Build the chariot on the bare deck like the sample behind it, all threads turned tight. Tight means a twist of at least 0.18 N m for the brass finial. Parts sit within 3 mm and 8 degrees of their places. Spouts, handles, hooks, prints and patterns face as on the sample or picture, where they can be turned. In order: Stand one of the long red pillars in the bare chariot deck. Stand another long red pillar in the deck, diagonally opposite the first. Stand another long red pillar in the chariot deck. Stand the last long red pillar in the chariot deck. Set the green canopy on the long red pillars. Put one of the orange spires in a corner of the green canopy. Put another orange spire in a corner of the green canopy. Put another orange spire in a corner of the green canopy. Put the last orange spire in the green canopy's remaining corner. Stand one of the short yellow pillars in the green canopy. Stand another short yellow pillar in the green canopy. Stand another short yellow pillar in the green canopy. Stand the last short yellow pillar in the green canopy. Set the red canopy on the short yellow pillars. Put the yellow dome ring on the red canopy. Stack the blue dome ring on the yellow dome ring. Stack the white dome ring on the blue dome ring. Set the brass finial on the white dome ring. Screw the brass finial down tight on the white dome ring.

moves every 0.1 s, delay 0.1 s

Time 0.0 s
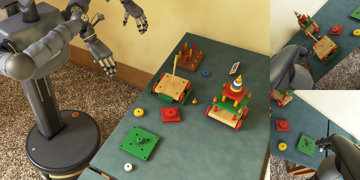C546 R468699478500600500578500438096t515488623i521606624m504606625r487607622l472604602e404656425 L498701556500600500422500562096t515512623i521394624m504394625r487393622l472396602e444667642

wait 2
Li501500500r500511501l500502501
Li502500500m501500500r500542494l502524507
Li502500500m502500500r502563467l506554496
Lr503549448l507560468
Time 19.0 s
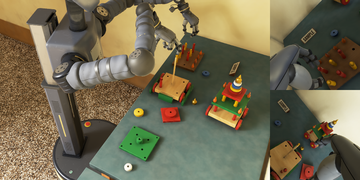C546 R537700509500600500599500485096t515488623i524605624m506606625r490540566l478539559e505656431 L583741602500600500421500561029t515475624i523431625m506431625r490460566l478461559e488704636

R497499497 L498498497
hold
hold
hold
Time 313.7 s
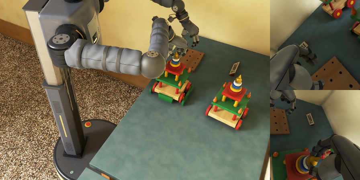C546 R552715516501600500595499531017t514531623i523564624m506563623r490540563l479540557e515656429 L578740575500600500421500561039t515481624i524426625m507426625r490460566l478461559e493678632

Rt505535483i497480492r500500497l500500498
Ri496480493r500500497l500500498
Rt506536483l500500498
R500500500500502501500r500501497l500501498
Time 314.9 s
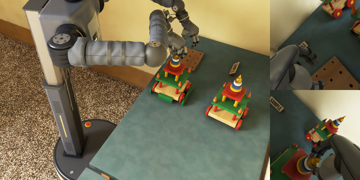C546 R552715517500600500594500465014t505532622i524559624m505563624r490542556l478542551e518658444 L578740575500600500421500561039t515481624i524426625m507426625r490460566l478461559e493678632

hold
Rt520534484i497487494m500484492
Rt516526491i497490497m500488495
Rt505509498i499497499m500496499
Rt499500500i500501500m499500500
Rt499499500i500502500m499502500
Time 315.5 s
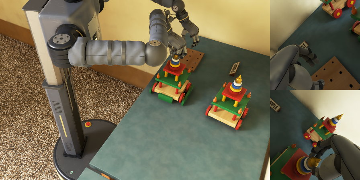C546 R552715517500600499593499463016t506530623i524560624m506563624r490543556l478542551e518658446 L578740575500600500421500561039t515481624i524426625m507426625r490460566l478461559e493678632

Rt500498499i500503500m500503500
Rt500497499i500504500m500505500
Rt505495500i500507500r500499502l500498504
Rt508496502i499505501m500502501r500498506l500499503
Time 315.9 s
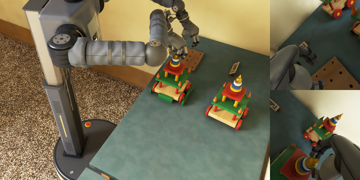C546 R552715516500600499593499463024t505527622i524564624m506567624r490543556l478542551e518658446 L578740575500600500421500561039t515481624i524426625m507426625r490460566l478461559e493678632

Rt507498502m501501501r500499504l501498506
Rt504500501r500498506l501500503
Rt502501500l500500503
Rt502500500i500501500l500500502
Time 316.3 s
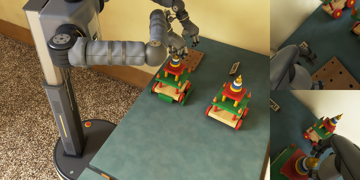C546 R552715516500600499593499463030t513524624i523569625m506569625r490541563l478540557e518658446 L578740575500600500421500561039t515481624i524426625m507426625r490460566l478461559e493678632

Rr500500502
R500500500500497500500r500500502
R500500500500480500500l501500501
R500500500500461501500e496493466
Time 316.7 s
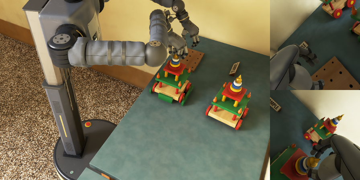C546 R552715516500600499593499464030t515524624i524569625m507569625r490540565l478540558e518658446 L578740575500600500421500561039t515481624i524426625m507426625r490460566l478461559e493678632

R499499499501453501500 Le499502500
R499499498501452500500l500499501
R499500499501454500500
R500499501501457500500e492499473 Le500500500
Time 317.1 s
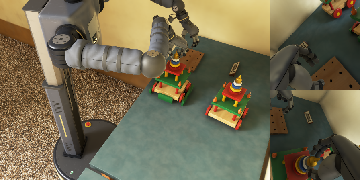C546 R552715516500600499594500535030t515524624i524570625m507569625r490540566l479539560e515657430 L578740575500600500421500561039t515481624i524426625m507426625r490460566l478461559e493679632

R500500501501461500500
R500499500501465500500
R500499499501479500500
R501500499
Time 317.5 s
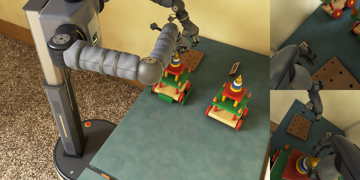C546 R552715516500600500562500579030t515524624i524570625m507569625r490540566l479539560e513657421 L578740575500600500421500561039t515481624i524426625m507426625r490460566l478461559e493679632

R500500500500499500500
hold
hold
R500500500t500504500i500496500m500496500
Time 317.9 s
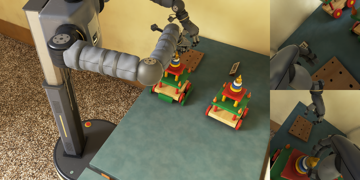C546 R552715516500600500560500580030t515524624i524570625m507569625r490540566l479539560e512657421 L578740575500600500421500561039t515481624i524426625m507426625r490460566l478461559e493679632

Rt500510500i500490500m500495500
Ri500495500m500495500
Rt500499500i500495500m500495500
Rt501507498i499495499m500497499
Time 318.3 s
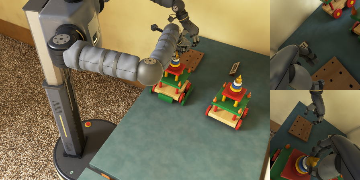C546 R552715516500600500560500580020t515529625i524564626m507564625r490540566l479539560e512657421 L578740575500600500421500561039t515481624i524426625m507426625r490460566l478461559e493679632

Rt502523492i498487496m499491496r500500498l500501498
Rt505537484i497481493m499485492r500500497l501500497
Rt506541480i497479491m499483491r500500497l501500497
Rt505534485i497482493m499486494r500500497l501501497
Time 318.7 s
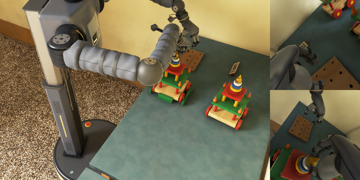C546 R552715516500600500560500580017t514531624i524563626m506561624r490540564l479539558e512657421 L578740575500600500421500561039t515481624i524426625m507426625r490460566l478461559e493679632

Rt504529489i497484494m499489495r500500497l501501497
Rt504527489r500500497
Rt504526490i498485495m500490496r500500497l500500498
R500500500500502500500t504525491i498486495m500491496l500500498
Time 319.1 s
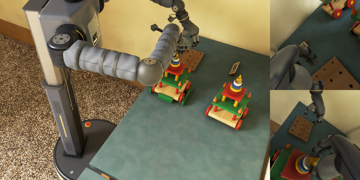C546 R552715516500600500560500580017t514530624i524563626m506561624r490540560l479540554e512657421 L578740575500600500421500561039t515481624i524426625m507426625r490460566l478461559e493679632

R499500500500511500500t504523492i498487496m500492497r500501497l500500498
R499500501500521500500l500501498
R500500501500526500500t504522493e504495511
R500500500500527500500t506523492r499501499
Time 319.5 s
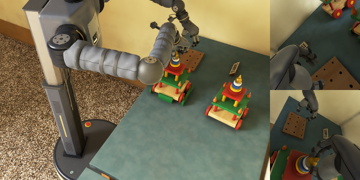C546 R552715516500600500575500566017t511531624i524562626m506562625r491541557l479541552e513657422 L578740575500600500421500561039t515481624i524426625m507426625r490460566l478461559e493679632

R500500500500526500500t509525491i497487495m499490495l500501499
R501500500499522500500t512527490i497487495m499489495r499502499
R501500499499514500500t514527490i497486495m500488495
Rt515528489m500487494
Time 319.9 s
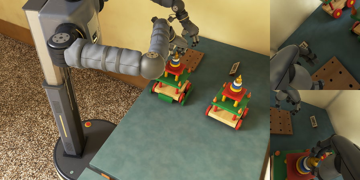C546 R552715517500600500593500537015t507531623i524560625m506562625r490542556l478542551e515656427 L578740575500600500421500561039t515481624i524426625m507426625r490460566l478461559e493678632

hold
Rt516528489
Rt513521493i497490496m499490496
Rt504507499i499497499m500497499
Rt499499500i500501500m500501500
Rt499498500i500502500m500502500
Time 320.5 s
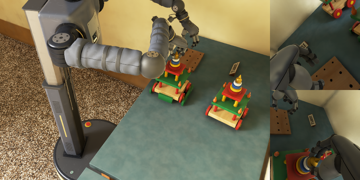C546 R552715517500600500594500535016t509531624i525560625m506563625r490543556l478542551e515656428 L578740575500600500421500561039t515481624i524426625m507426625r490460566l478461559e493678632

R501500499t500497500i500503500m500503500
Rt500497500i500504500m500504500
Rt504495500i499507500m500504500r500500503l500498504
Rt505497500i499505500r500499504l500499503
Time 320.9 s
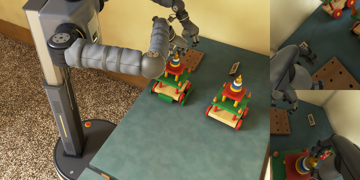C546 R552715516500600500594500534023t508527624i525564625m506566625r490543556l478542551e515656428 L578740575500600500421500561039t515481624i524426625m507426625r490460566l478461559e493678632

Rt505498500r500498507l501498505
Rt503500500l501499503
Rr500501503l500500502
Rt501500500r500500502l500500502
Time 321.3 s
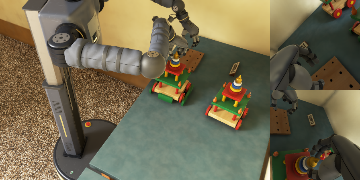C546 R552715516500600500594500534030t513524624i524569625m506569625r490541563l479539556e515656428 L578740575500600500421500561039t515481624i524426625m507426625r490460566l478461559e493678632

Rr500500502
hold
Rr500499501l501500502
Rt501495500i499505500m500505500r500499501
R500497500
R500493500i500504500m500504500e500493501
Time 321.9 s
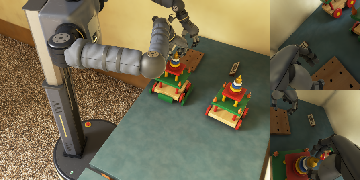C546 R552715517500600500594500534035t515522624i524572625m506572625r490540566l479539559e515656428 L578740575500600500421500561039t515481624i524426625m507426625r490460566l478461559e493678632

R500488500e499490498
R499484500e499490499
R499479499e499489500
R500475497e498487497
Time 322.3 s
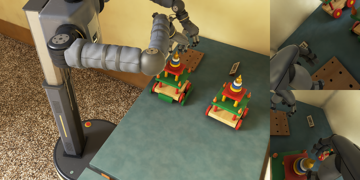C546 R552709517500600500594500534040t515519624i524574625m506574625r490540566l479539559e515653428 L578740575500600500421500561039t515481624i524426625m507426625r490460566l478461559e493679632

R498476482e493487483
R495478466e487488468
R493485454e481492457
R492492450e477497454
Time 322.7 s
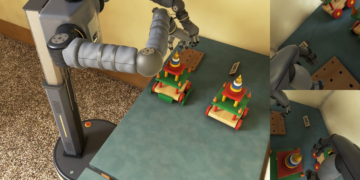C546 R551700509500600499594500534040t515519624i524574625m506574625r490540566l479539559e511647421 L578740575500600500421500561039t515481624i524426625m507426625r490460566l478461559e493679632

R492498449e474502455
R492501450e471504456
R492502450e468503459
R492500451
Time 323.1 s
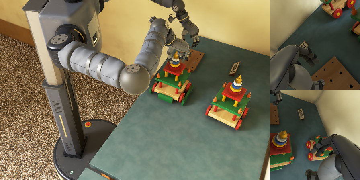C546 R547698485500600500594500534040t515519624i524574625m506574625r490540566l479539559e500647401 L578740575500600500421500561039t515481624i524426625m507426625r490460566l478461559e493679632

R493496457
R495494466
R498495481
hold
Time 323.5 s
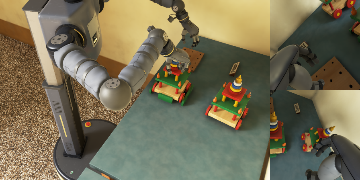C546 R544697467500600500594500534040t515519624i524574625m506574625r490540566l479539559e486649387 L578740575500600500421500561039t515481624i524426625m507426625r490460566l478461559e493679632

hold
hold
R500500499
hold
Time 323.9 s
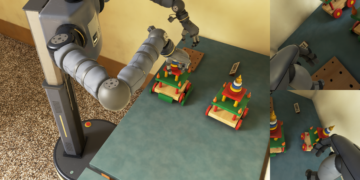C546 R544696467500600499594500534040t515519624i524575625m506574625r490540566l479539559e485649386 L578740575500600500421500561039t515481624i524426625m507426625r490460566l478461559e493679632

hold
hold
hold
hold
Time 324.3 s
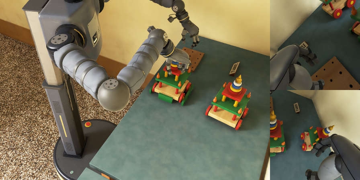C546 R544696467500600499594500534040t515519624i524575625m506574625r490540566l479539559e485649386 L578740575500600500421500561039t515481624i524426625m507426625r490460566l478461559e493679632

hold
hold
hold
hold
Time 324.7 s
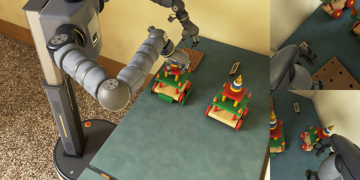C546 R544696467500600499594500534040t515519624i524575625m506574625r490540566l479539559e485649386 L578740575500600500421500561039t515481624i524426625m507426625r490460566l478461559e493679632

hold
hold
hold
hold
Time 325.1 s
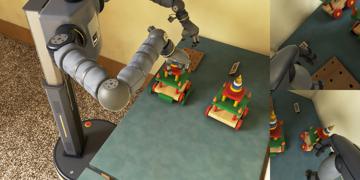C546 R544696467500600499594500534040t515519624i524575625m506574625r490540566l479539559e485649386 L578740575500600500421500561039t515481624i524426625m507426625r490460566l478461559e493679632

done
